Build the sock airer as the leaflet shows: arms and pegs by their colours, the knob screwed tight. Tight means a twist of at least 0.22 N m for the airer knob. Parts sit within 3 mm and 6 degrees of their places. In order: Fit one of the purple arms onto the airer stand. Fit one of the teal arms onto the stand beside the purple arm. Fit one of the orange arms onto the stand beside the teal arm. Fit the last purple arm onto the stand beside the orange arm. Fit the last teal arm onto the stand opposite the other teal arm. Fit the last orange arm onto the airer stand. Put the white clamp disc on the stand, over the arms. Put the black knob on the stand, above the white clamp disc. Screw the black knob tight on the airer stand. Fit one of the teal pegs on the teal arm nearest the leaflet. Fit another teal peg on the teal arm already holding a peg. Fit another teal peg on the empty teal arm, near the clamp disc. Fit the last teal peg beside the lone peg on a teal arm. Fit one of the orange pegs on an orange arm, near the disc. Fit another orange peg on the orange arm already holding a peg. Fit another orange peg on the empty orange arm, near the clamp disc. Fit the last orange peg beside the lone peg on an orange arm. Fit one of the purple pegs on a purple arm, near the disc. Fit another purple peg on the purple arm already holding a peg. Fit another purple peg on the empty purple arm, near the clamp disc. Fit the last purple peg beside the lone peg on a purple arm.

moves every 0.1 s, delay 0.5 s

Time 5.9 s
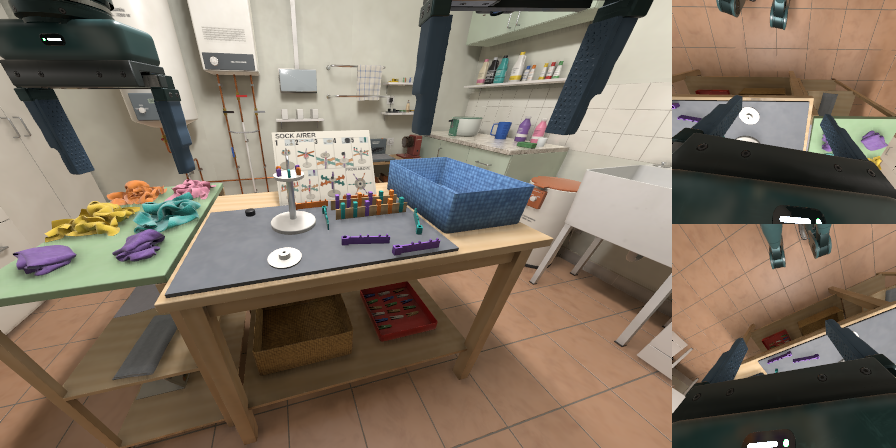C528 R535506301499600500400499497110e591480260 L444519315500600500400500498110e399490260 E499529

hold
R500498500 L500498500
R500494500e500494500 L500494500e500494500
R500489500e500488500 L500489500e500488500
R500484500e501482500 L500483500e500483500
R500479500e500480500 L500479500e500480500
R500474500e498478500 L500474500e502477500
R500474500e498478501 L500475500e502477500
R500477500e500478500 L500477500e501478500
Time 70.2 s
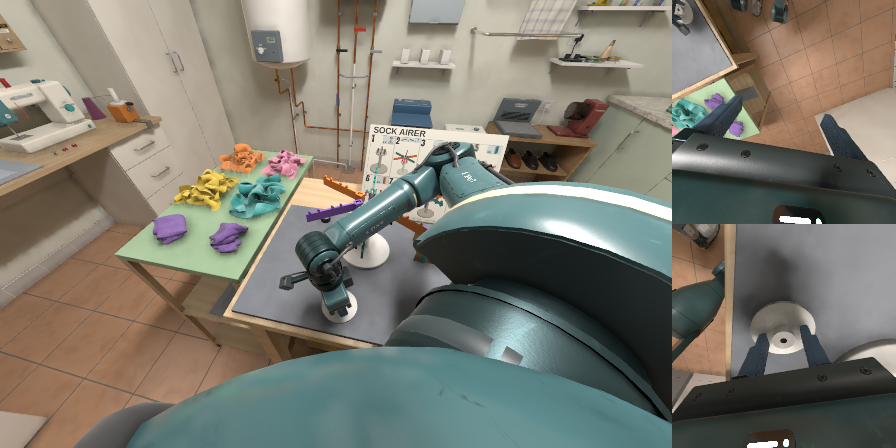C544 R504631316520598507468500595044e557556346 L401513258500600500426500433110e403483187 E458544

hold
R500486500
R499471501
R498456507500497500500
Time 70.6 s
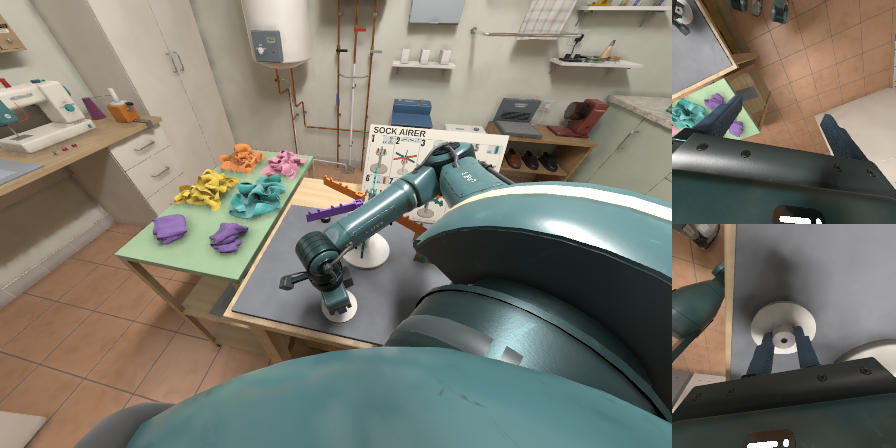C544 R504631316520598507468500595028e557556345 L401513258500600500426500433110e403483187 E458544

R497446515500493500500e508471502
R495443524500489500500
R493444530500485500500
R493445533500483500500
R493446534500483500500
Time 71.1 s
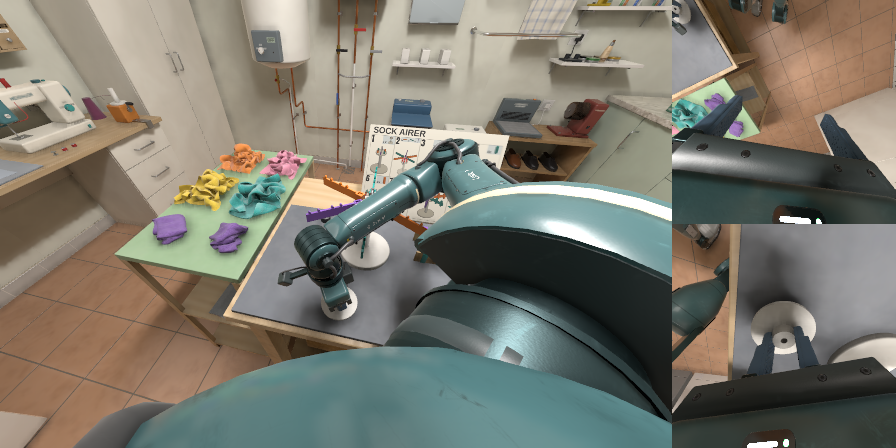C544 R504623316520598507468500595028e559552346 L401513258500600500426500433110e403483187 E458544

R493445536500483500500
R496447536500483500500
R507452539500482500500
R522463540501480500500
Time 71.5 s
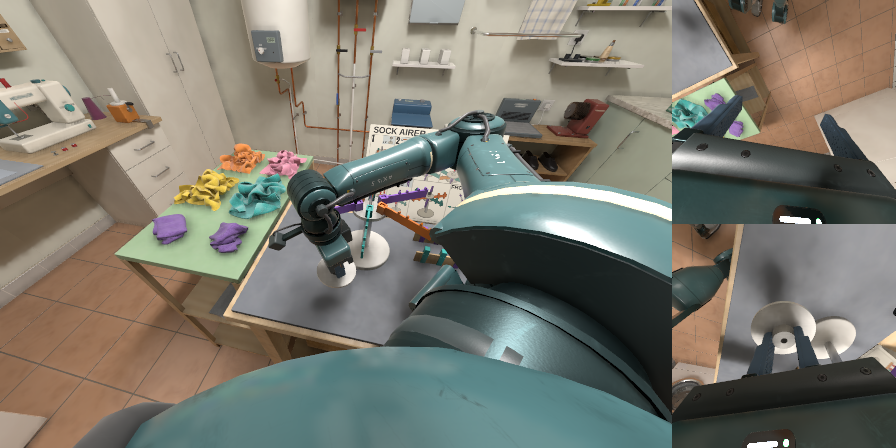C544 R502599326517598510451500587028e563540346 L401512258500600500426500433110e403483187 E458544

R538478539501480499500
R548491536501482499500
R544502529501486499500
R534507521501489499500
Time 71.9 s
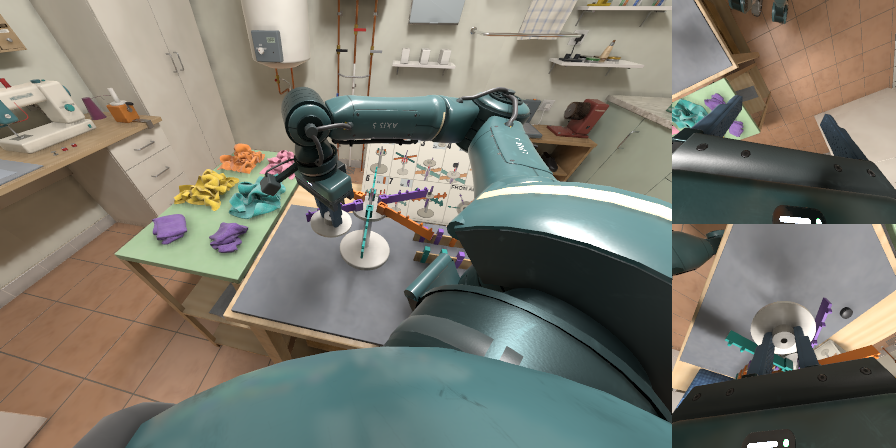C544 R500575341513598513430500572028e567533344 L401512258500600500426500433110e403483187 E458544

R518507511
R506505504
R500503500500499500500
hold
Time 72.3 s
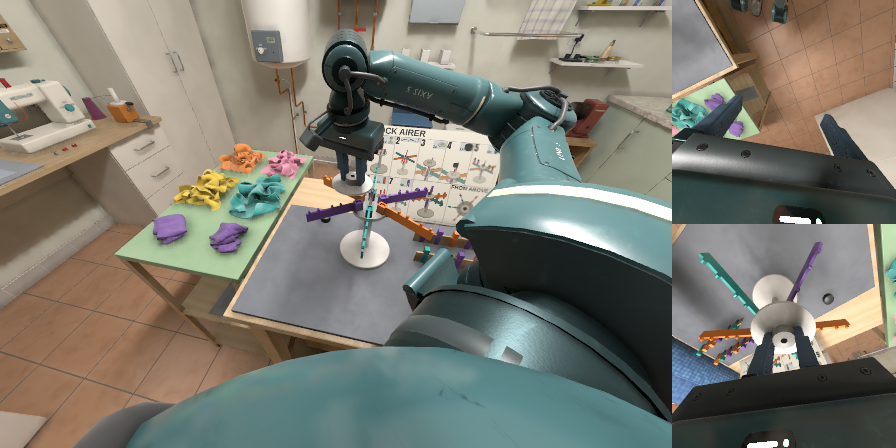C544 R517567357510598517414500551028e584536336 L401512258500600500426500433110e403483187 E458544

hold
hold
R500505497
R501511494
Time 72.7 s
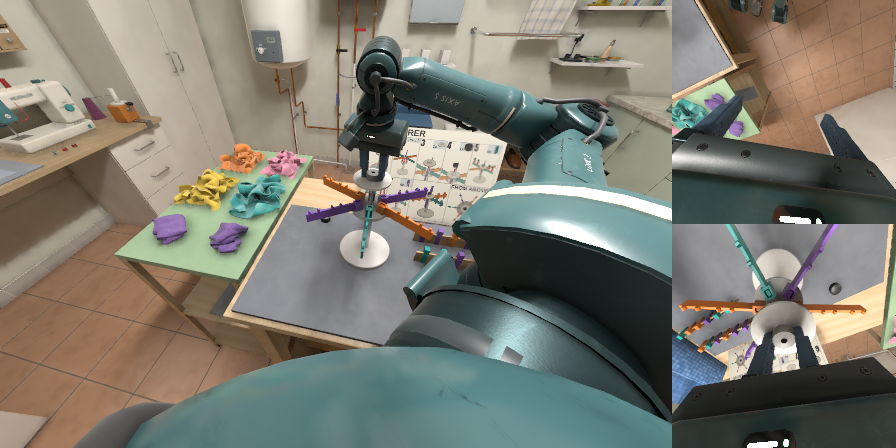C544 R523570361509598518410500544028e588537333 L401512258500600500426500433110e403483187 E458544

R502514495
R501513498
R500509499
hold
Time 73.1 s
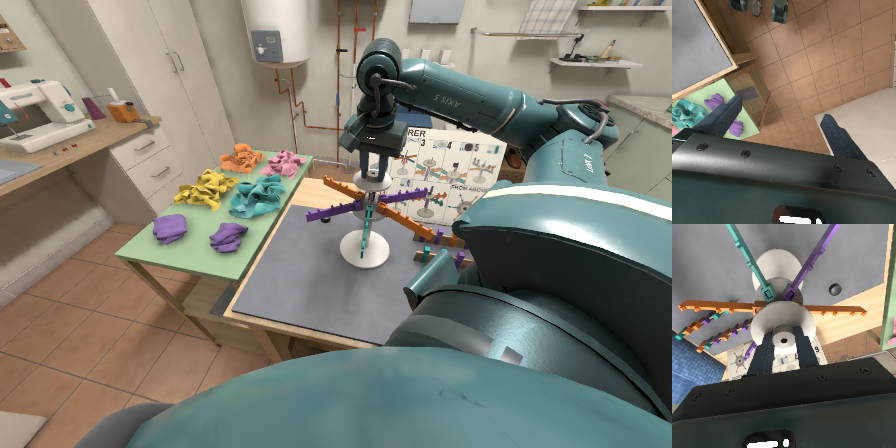C544 R523571361509598518410500544028e589537333 L401512258500600500426500433110e403483187 E458544

R500501500
hold
hold
hold
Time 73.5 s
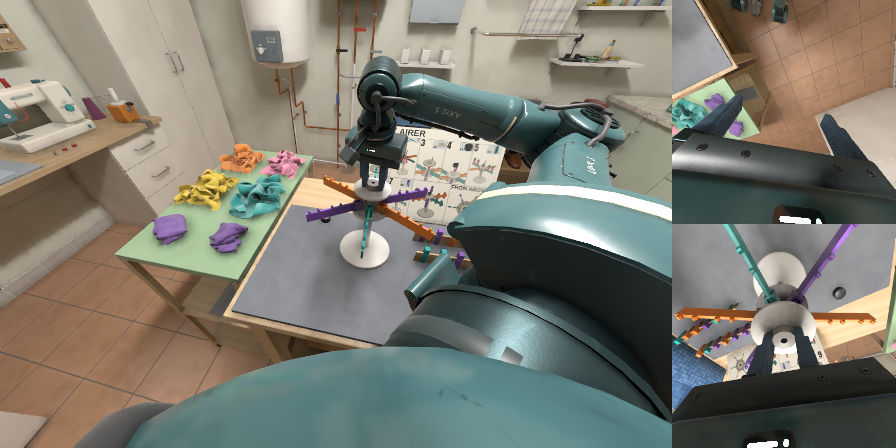C544 R524576359509598518410500544028e590538332 L401512258500600500426499433110e403483187 E458544

hold
R500500501
R501501501
R500504500
R500505500
R500505500
R500505500
R500506500
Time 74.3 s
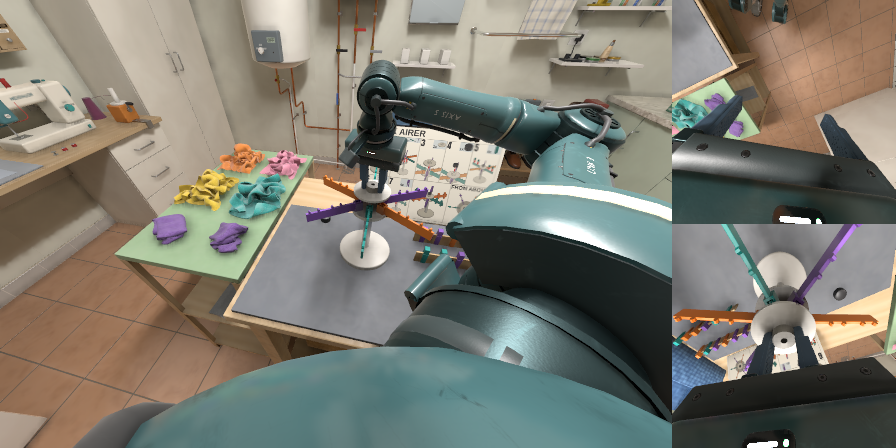C544 R524576360509598518410500544028e590538332 L401512258500600500426500433110e403483187 E458544

R500506500
R500506500
R500505500
R500505500
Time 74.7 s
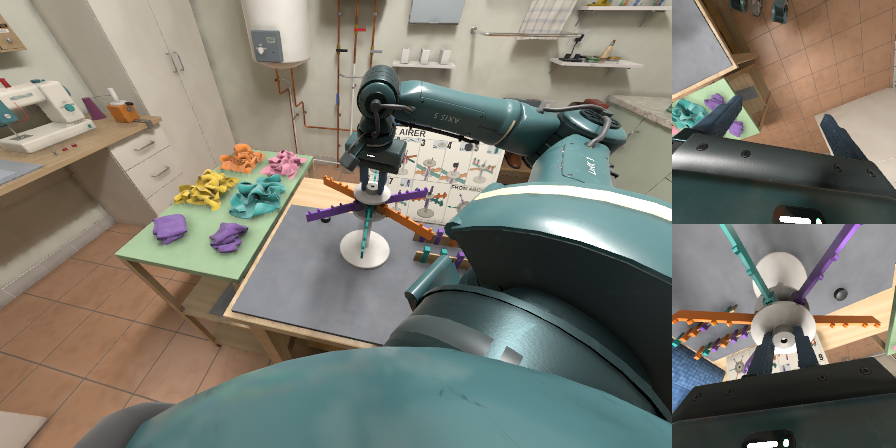C544 R524579360509598519410500544028e591538331 L401512258500600500426500433110e403483187 E458544

R500504499
hold
hold
hold
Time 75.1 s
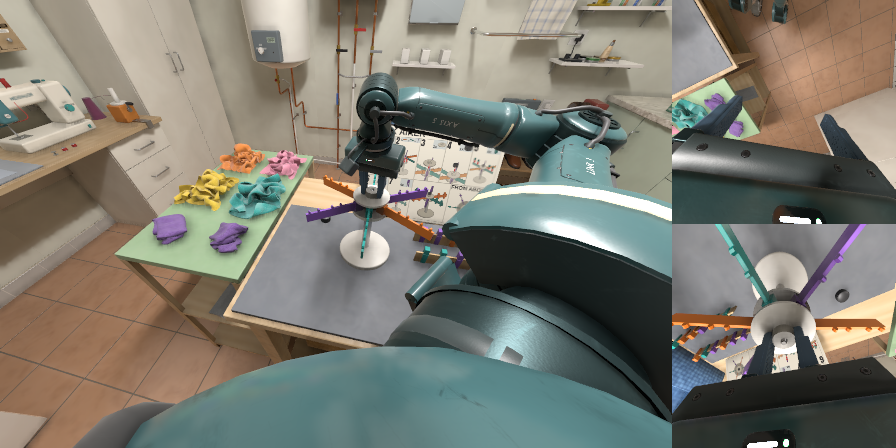C544 R524581360509598518410500544028e591538331 L401512258500600500426500433110e403483187 E458544

R501501500500500500512
hold
hold
hold
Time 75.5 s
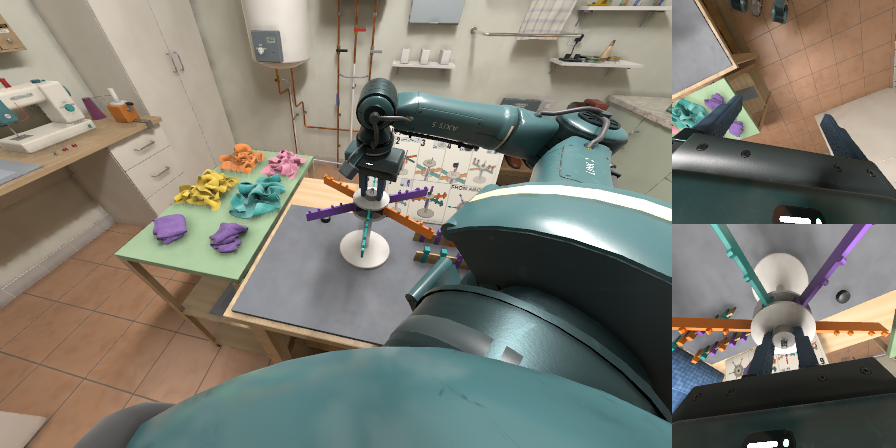C544 R524582360509598519410500544028e591539331 L401512258500600500426500433110e403483187 E458544

hold
hold
R500488501
R499476504499501500503
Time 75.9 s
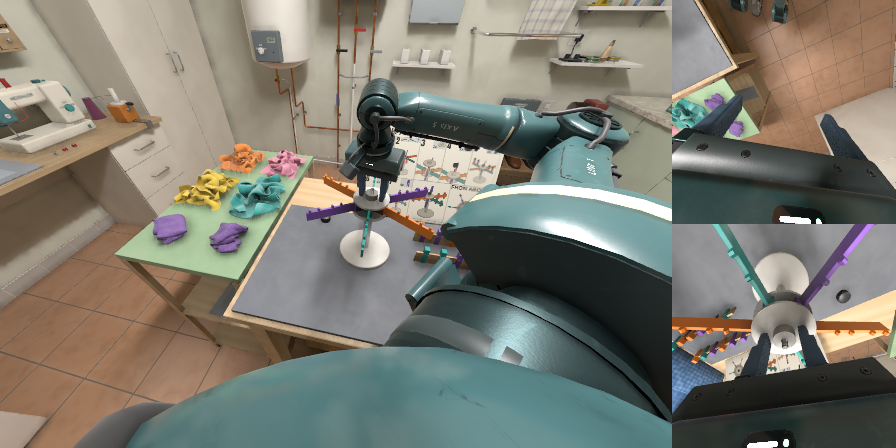C544 R524582360509598519410500544040e591539331 L401512258500600500426500433110e403483187 E458544

R498474520497502503503
R496481538494503506500e488494508
R494492552490505508500e482493512
R491504555488506508504
R483520547488507509500
R474535536488507510500
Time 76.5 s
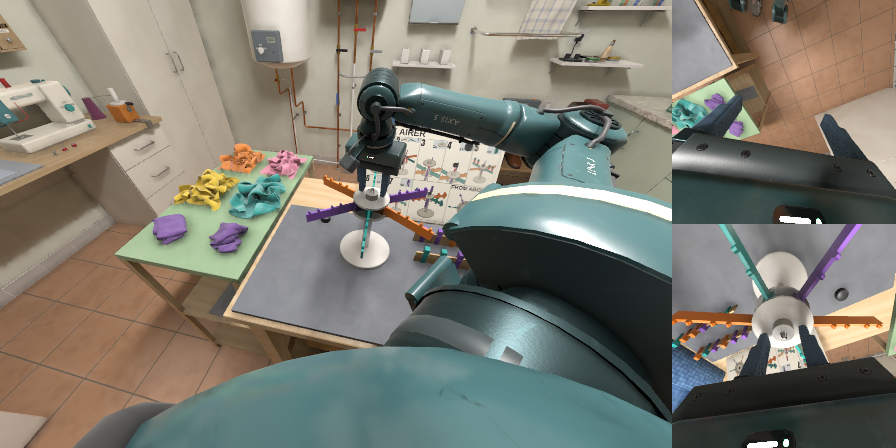C544 R524575363507598517411499545043e589538332 L401512258500600500426500433110e403483187 E458544

R467546523488507509500
R464551513488506508500
R463552507488506507500
R463554506488506507503
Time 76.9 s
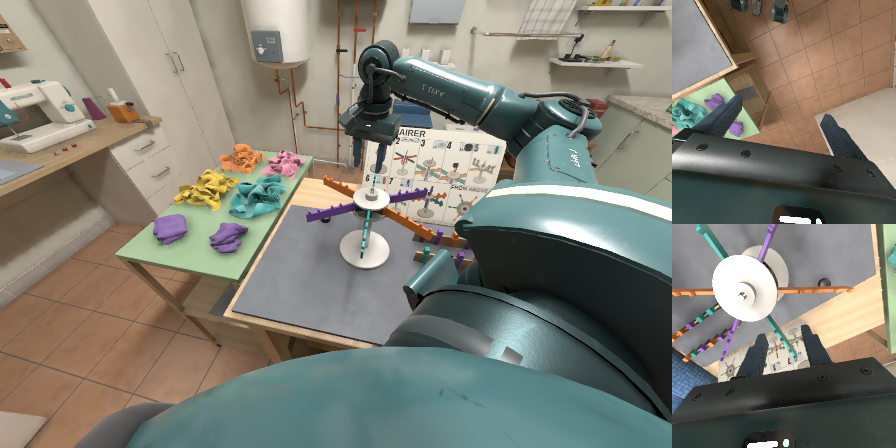C544 R521574382498600502414497552047e580536339 L401513258500600500426499433110e403483187 E458544

R465553506489505507500
R468554505490505506500
R479550503494503504500
R491543500
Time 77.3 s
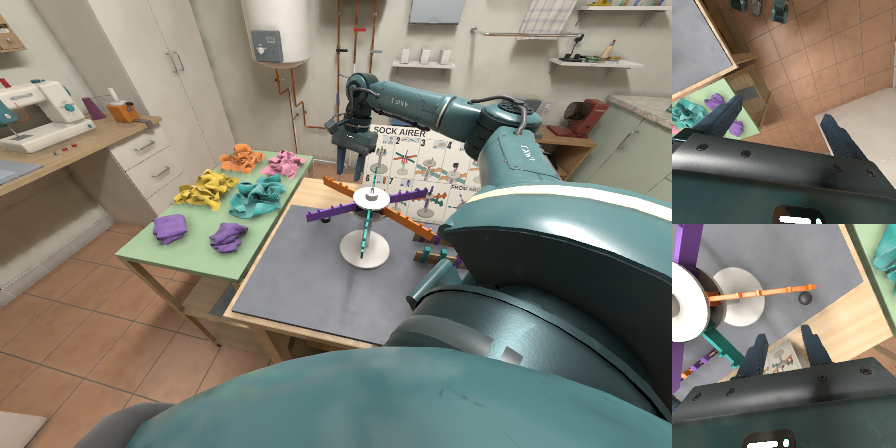C544 R507593391484597484420497560047e564542345 L401513258500600500426500433110e403483187 E458544

R499527500
R500512500
R500503500500500500500
R500501500
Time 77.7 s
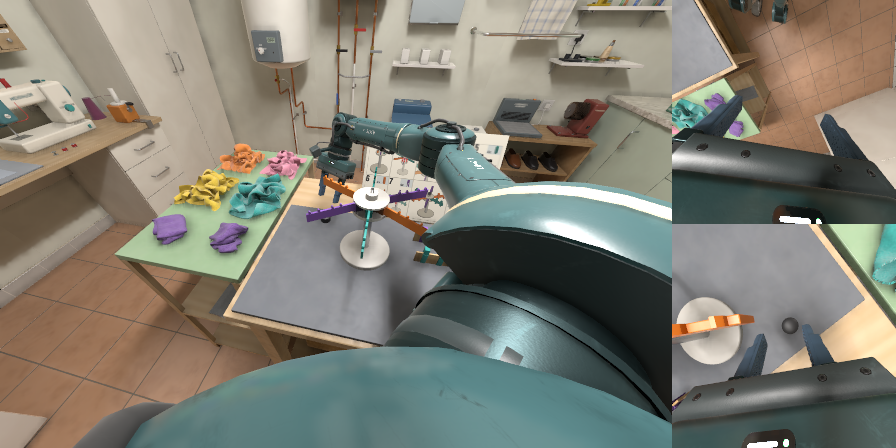C544 R493615393474592470425500566050e546553348 L401513258500600500426499433110e403483187 E458544

hold
hold
hold
hold
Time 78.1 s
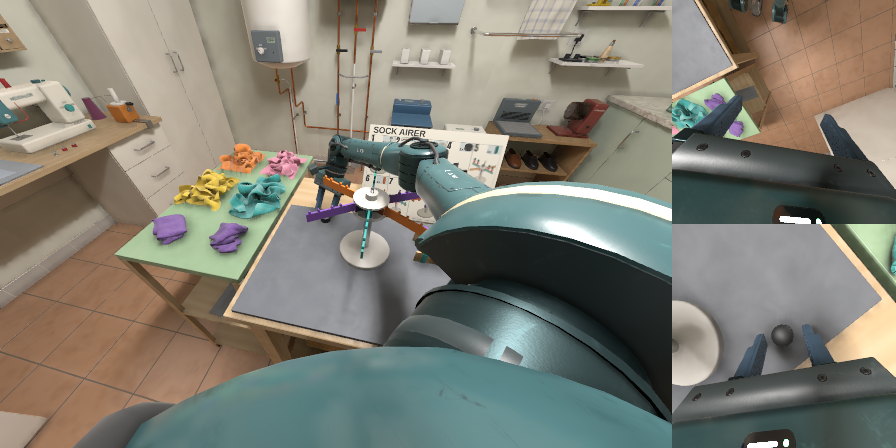C544 R492625393473591470425500566050e543557347 L401513258500600500426499433110e403483187 E458544

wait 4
R502503499
R504506498
R504511498
R501514499
R499515499
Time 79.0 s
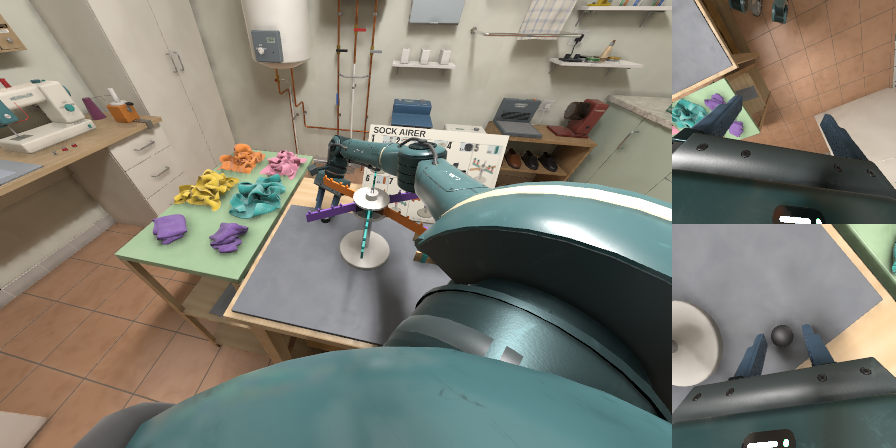C544 R492625393473591470425500566050e543557347 L401513258500600500426500433110e403483187 E458544

R500512500
R500507500
R500504500500500500460
R500504500500500499460
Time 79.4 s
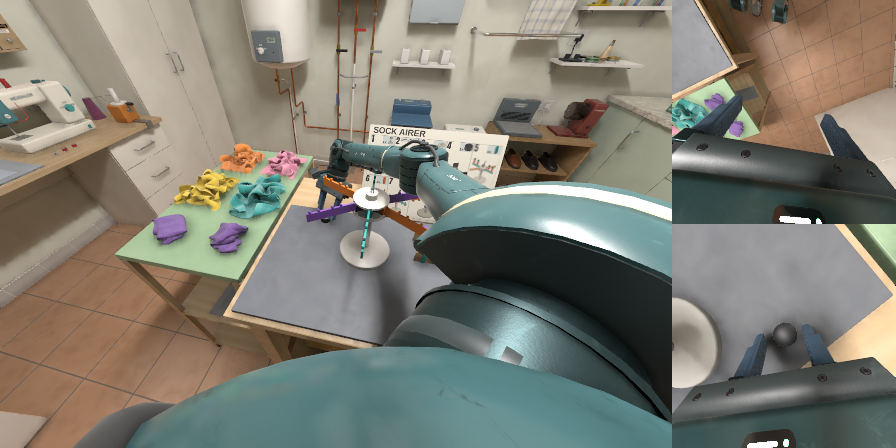C544 R493629393473591470425500566050e543559347 L401513258500600500426499433110e403483187 E458544

R500504500500500499460
R501504499500500499464
hold
hold
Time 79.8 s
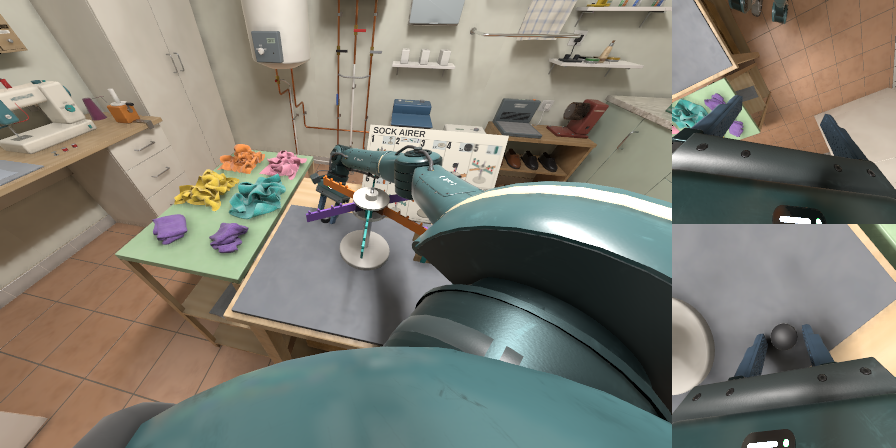C544 R493631393472591470425500567041e542560347 L401513258500600500426500433110e403484187 E458544

hold
hold
R501491499
R501476499
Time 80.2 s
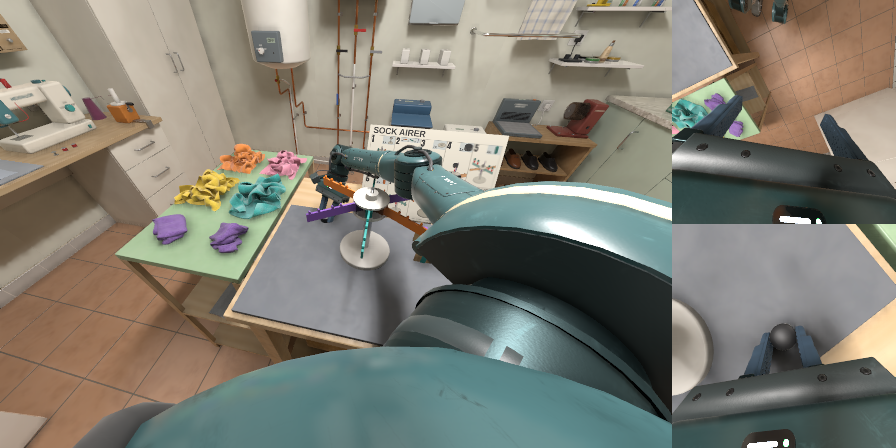C544 R493631393473591470425500567033e542560347 L401513258500600500426500433110e403483187 E458544

R500455500
R502445499
R512442496500498500500e527471501
R524446492499497500500
R535449489499495500500
R539452487499494500500
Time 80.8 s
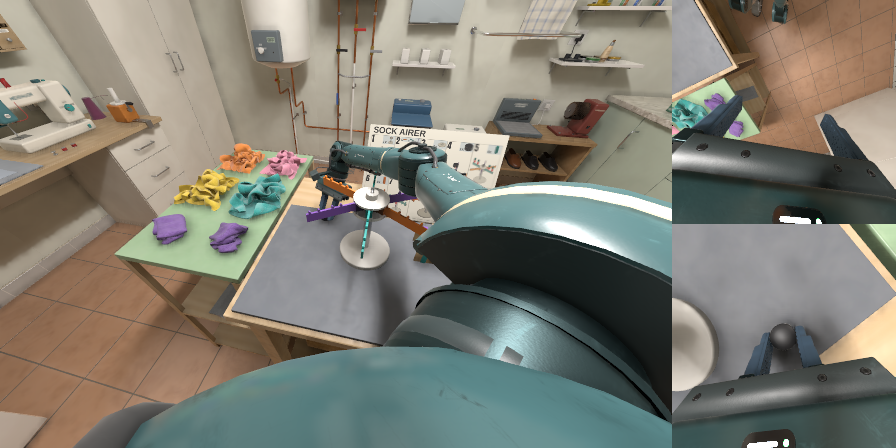C544 R493625393473592470425500567033e547555347 L401513258500600499426499433110e403483186 E458544

R541454486499494500500
R541455485499494500500
R540455482500494500500
R536457476500494500500
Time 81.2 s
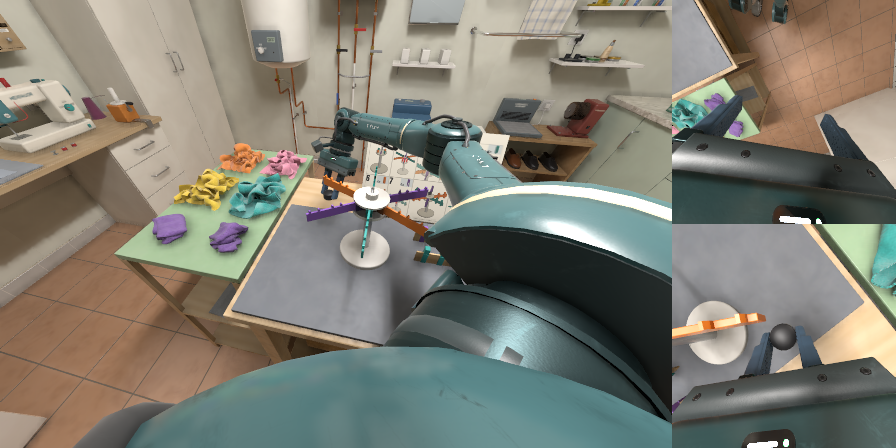C544 R502598390475592469423500563033e560544346 L401512258500600500426500433110e403483187 E458544

R522469461499493500500
R507484449499493500500
R498497450499495500500
R495505462498496501500
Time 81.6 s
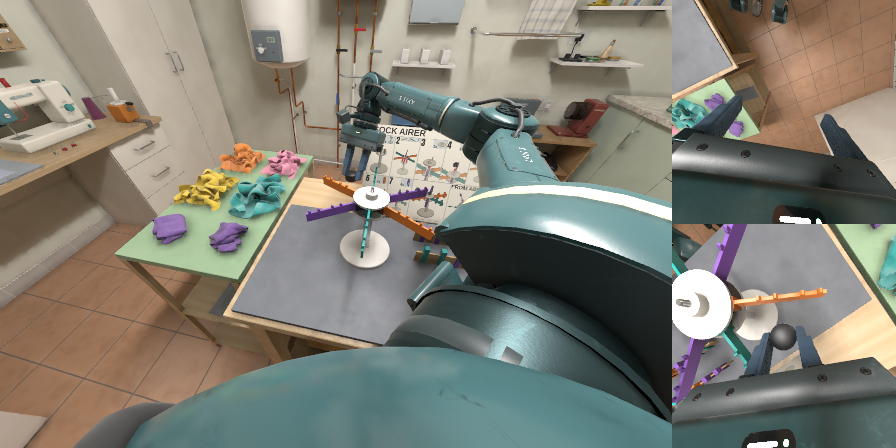C544 R517581384477592467418500557033e575538341 L401512258500600500426500433110e403483187 E458544

R496507479
R498505493
R499503499500500500500
R500502500
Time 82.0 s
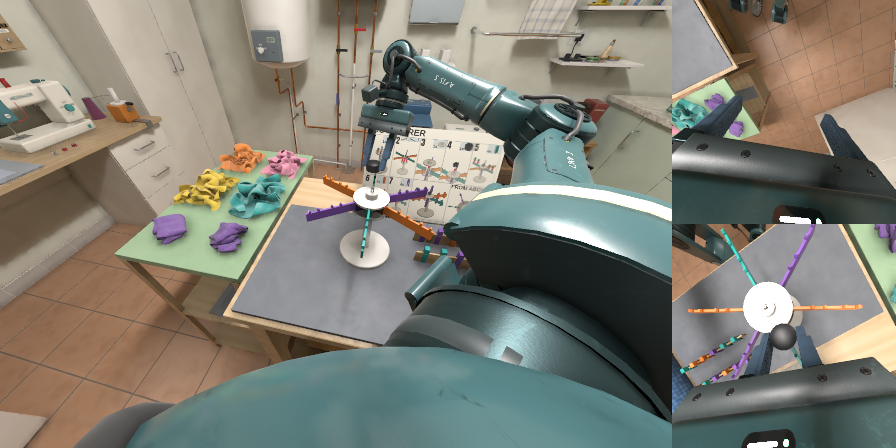C544 R525570367480592466413500550033e588538333 L401512258500600500426500433110e403483187 E458544

hold
hold
hold
R500501500
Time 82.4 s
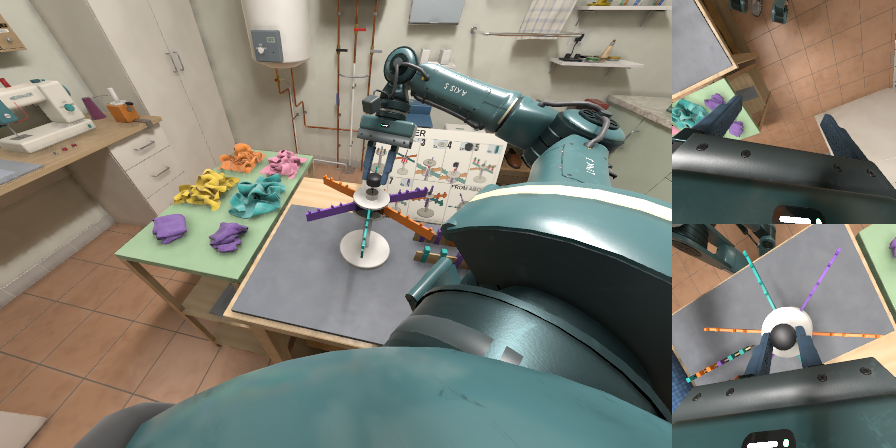C544 R524572359480591464412500547033e590538332 L401512258500600500426499433110e403483187 E458544

R500502500
R500504500
R500505500
R500505500
R500504500
R500504500
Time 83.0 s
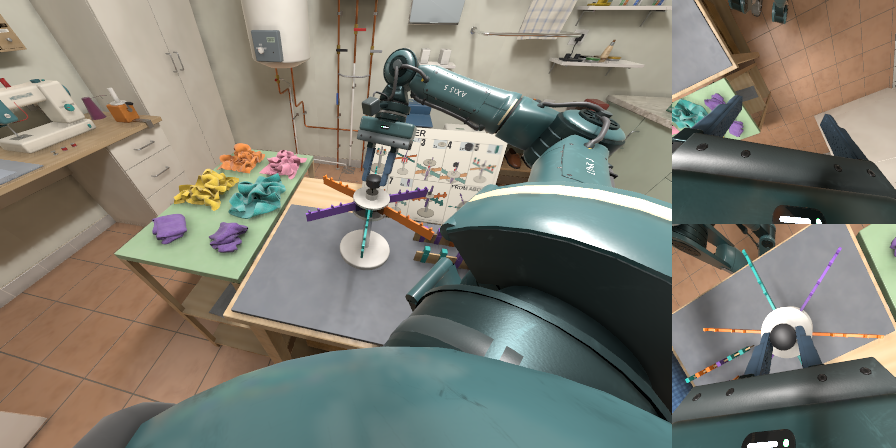C544 R524573359480591464412500547033e590538331 L401512258500600500426500433110e403483187 E458544

R500505500
R500505500
R500505500
hold
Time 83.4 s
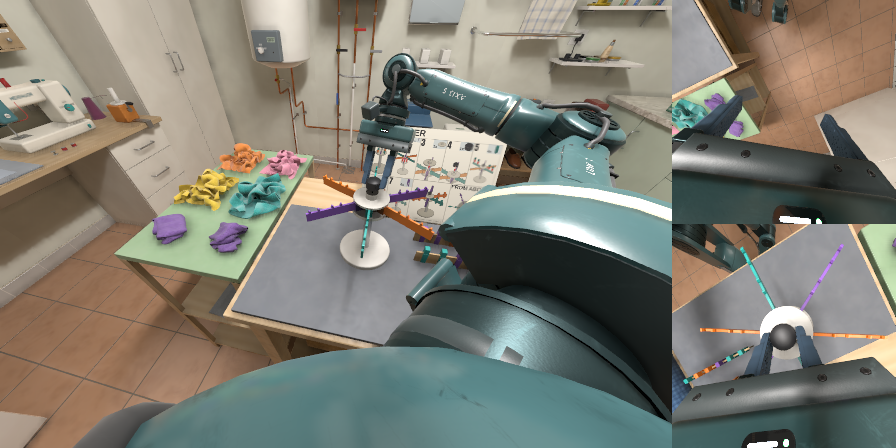C544 R524575359480591464412500547033e591539331 L401512258500600500426500433110e403483187 E458544

R500502500
hold
hold
R500500500
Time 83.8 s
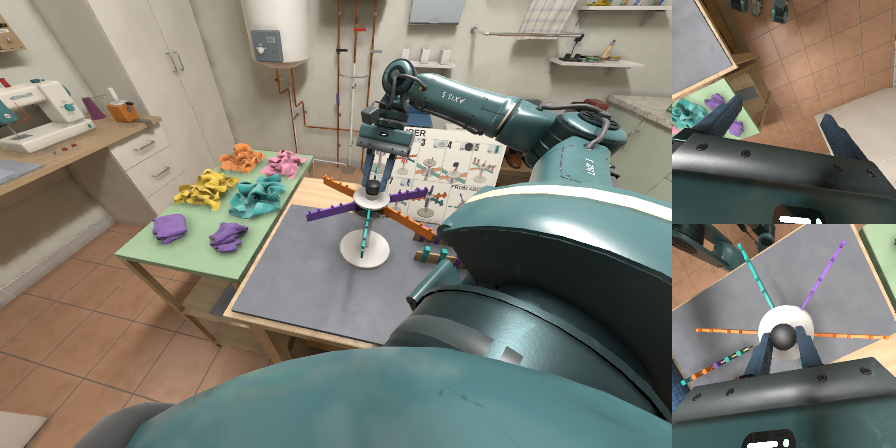C544 R524577359480591464412500547033e591539331 L401512258500600500426500433110e403483187 E458544

hold
hold
hold
R500500500500500500512
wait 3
R500500500502497500500
R500501500505489502500
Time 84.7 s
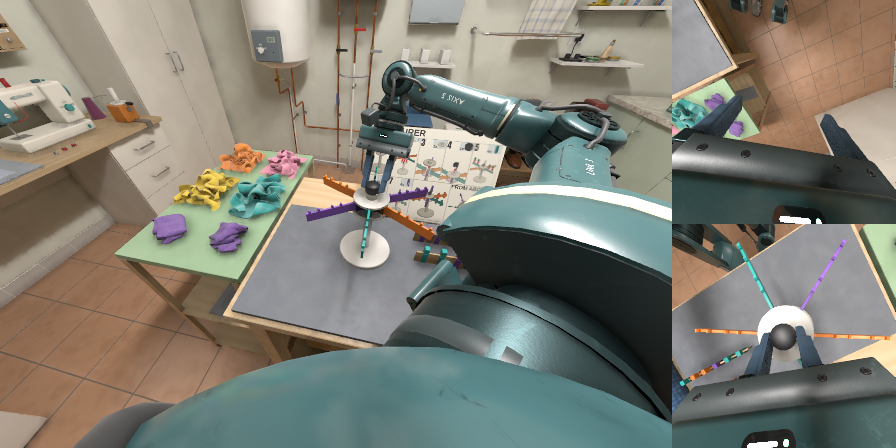C544 R524577359480591464412500547035e591539331 L401512258500600500426500433110e403483187 E458544

R500501500510480503500
R500500501514471504500
R499499501517464504500
R499499500517460503500
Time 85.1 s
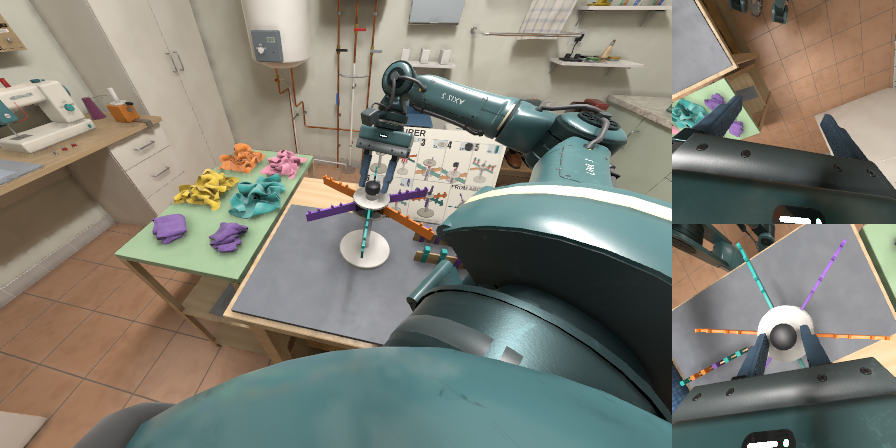C544 R524577359480591464412500547045e591539331 L401512258500600500426500433110e403483187 E458544

R500499500516459501500
R501500500515460499500
R500500500513463498500
R500499500510470497500
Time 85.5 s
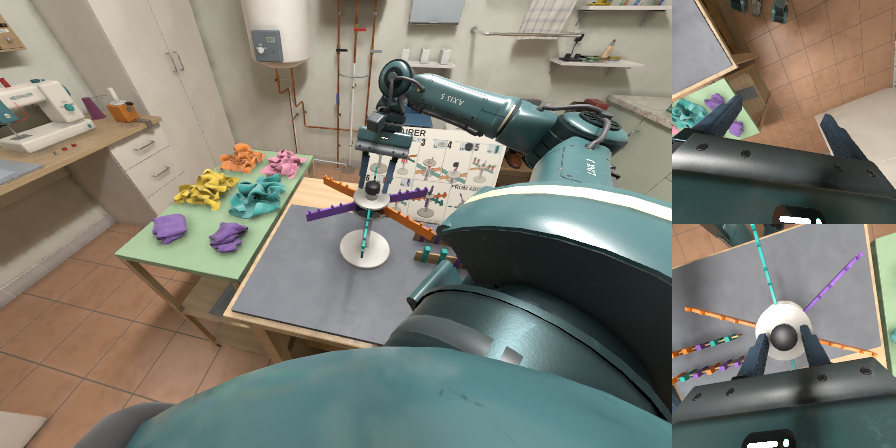C544 R524577359487596474402490514045e591539331 L401512258500600500426499433110e403483187 E458544

R500499500506479497460
R500500500503489498460
R500500500501497500460
R500500500500500500465
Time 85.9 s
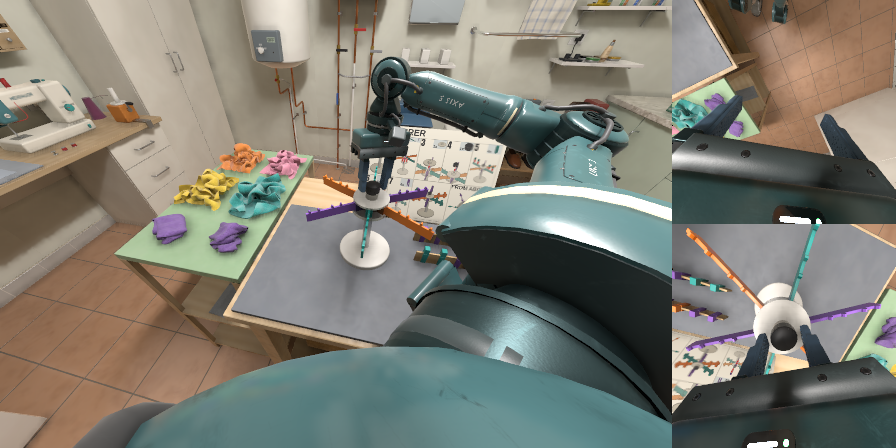C544 R524577359496600493411493454045e591539331 L401512258500600500426499433110e403483187 E458544

hold
hold
hold
hold
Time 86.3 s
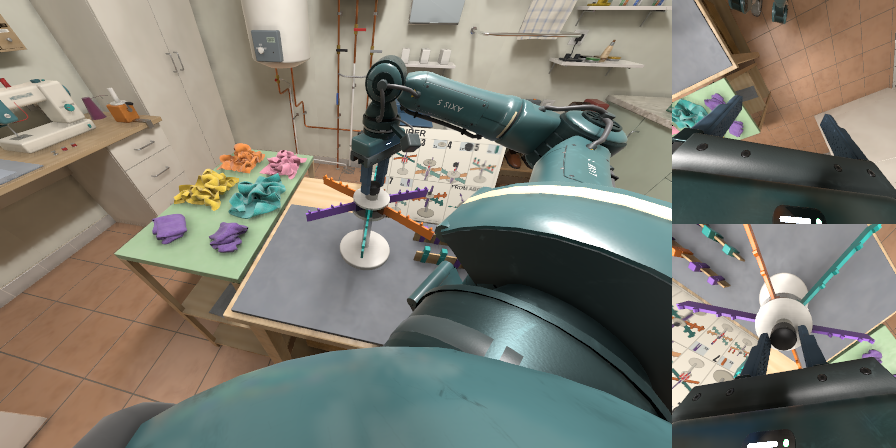C544 R524577359500600501426501433033e591539331 L401512258500600500426499433110e403483187 E458544

R500500500500522501500
R500500500500544501500
R500500500500553501500
R500500500500553501500
R499500499500553501500
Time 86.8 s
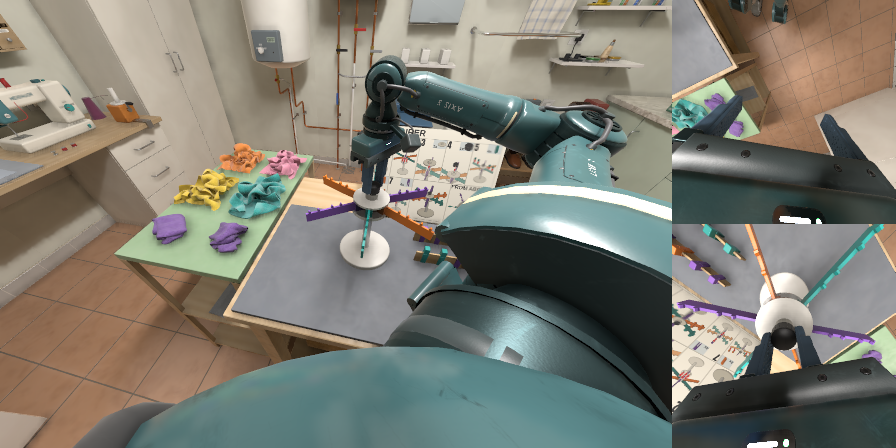C544 R524577359500600501426501433031e591539331 L401512258500600500426499433110e403483187 E458544

R499500499500553501500
R499500500500553501500
R499500500501554501500
R499500500501554501500
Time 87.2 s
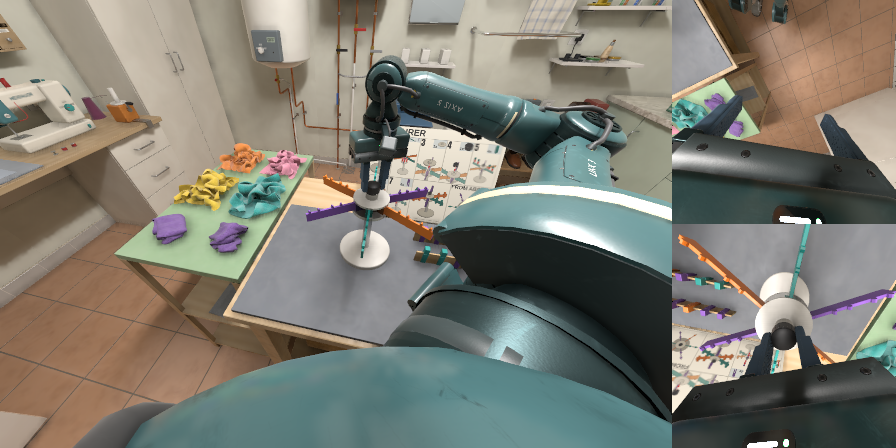C544 R524577359500600500400500496031e591539331 L401512258500600500426500433110e403483187 E458544

R499500500501553501500
R499501500501554501500
R499501500501553500500
R499501500501553500500e501497499
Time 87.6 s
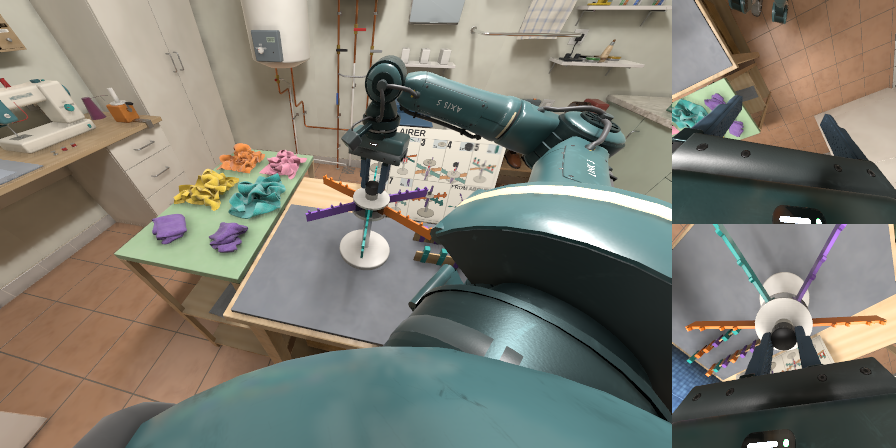C544 R524577359501600500427501568031e591539331 L401512258500600500426499433110e403483187 E458544

R499501500502553500500
R499501500502554500500
R499501501502553500500
R499501501502554499500
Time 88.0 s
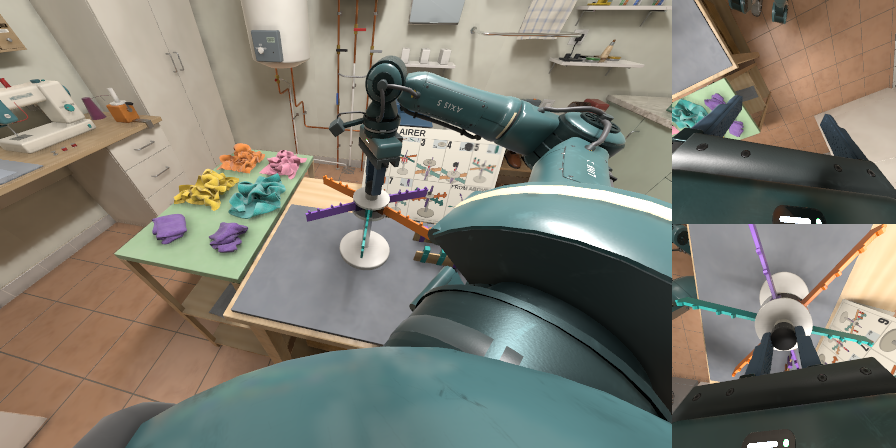C544 R524577359500600499496501600031e591539331 L401512258500600500426499433110e403483187 E458544

R499501501501554499500
R499501501501554499500
R499501501501554499500
R500501501501554499500
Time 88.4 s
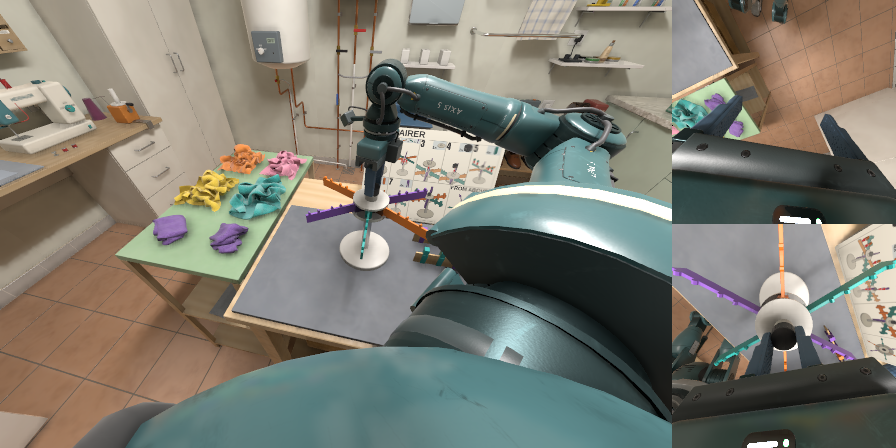C544 R524578359500600499567501574031e591539331 L401513258500600500426499433110e403484187 E458544

R500501501501554499500
R500501501500554499500
R500501501500553499500
R500501501500553499500
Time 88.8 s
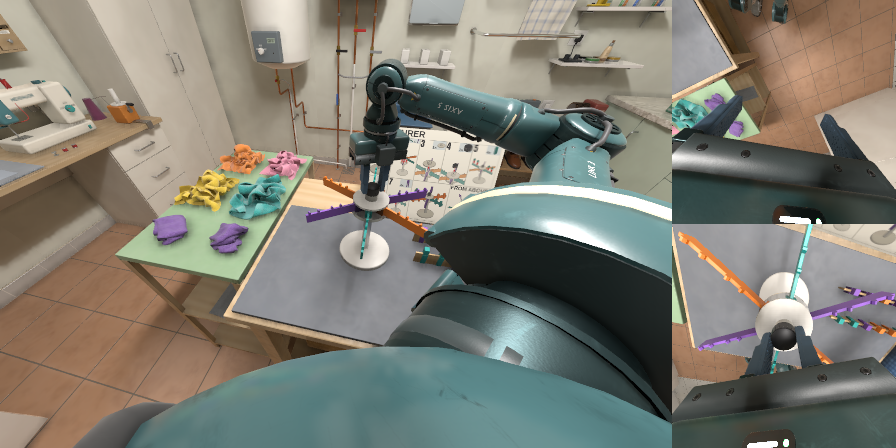C544 R524578359499600500600501505031e591539331 L401513258500600500426500433110e403484187 E458544

R500501501500553499500
R500501501500554499500
R500501500500550500500
R500501500500531500500
